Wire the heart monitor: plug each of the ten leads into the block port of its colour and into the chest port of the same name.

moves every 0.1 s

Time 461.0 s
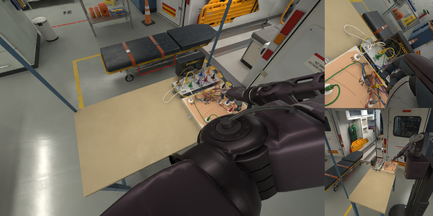C557 R575617338513599508447500585042t513502599i513577599m505536563r491534556l482533550e598519282 E460557

done
